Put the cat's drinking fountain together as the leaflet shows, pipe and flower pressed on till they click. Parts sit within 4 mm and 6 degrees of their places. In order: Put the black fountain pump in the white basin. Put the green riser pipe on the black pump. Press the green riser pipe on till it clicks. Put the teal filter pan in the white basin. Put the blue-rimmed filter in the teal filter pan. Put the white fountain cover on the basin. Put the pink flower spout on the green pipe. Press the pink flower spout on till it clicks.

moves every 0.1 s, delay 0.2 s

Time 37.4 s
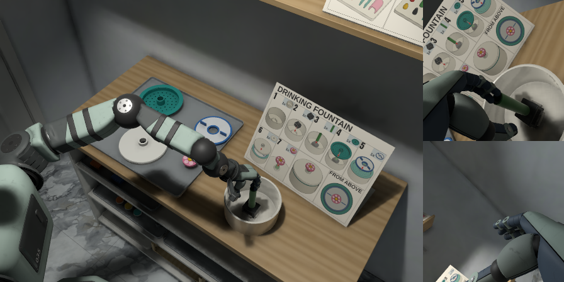C549 R482712287547484587588497452080t513490603i518589604m503590605r489590602e371738243 L525759421503600497415501447043t512489605i520433606m505434605r492466555e446691438

L498518500m501497501e502512501
L497518501499501503500
L497518501m501498502
Li499500500
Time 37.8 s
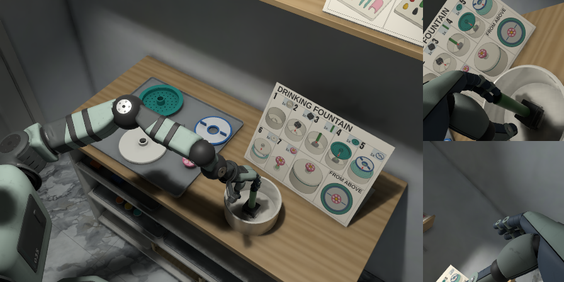C549 R482712287547483587588497452080t513490603i518589604m503590605r489590602e372738243 L525760421506600498416504446044t512489605i520432605m505433604r492466555e446693438

Lm501498503
L497517501
L497512501
L497507501m501497504
L498501500i499501501
L497495501i500501500
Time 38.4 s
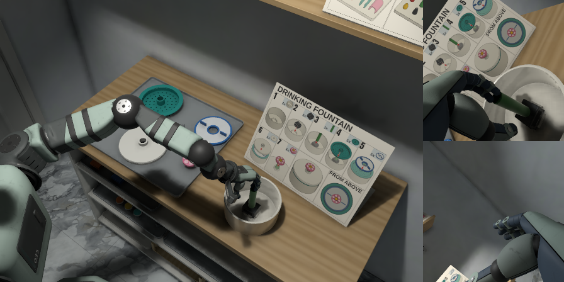C549 R482712287547483587588497452080t513490603i518589604m503590605r489590602e372738243 L525760421506600498415504447044t512489605i520432605m505433604r492466555e446693439

L494488506498499501500m500497502
L489482514497497499500
L481485527495495496500m499501498
L474493539494492495500m499502498
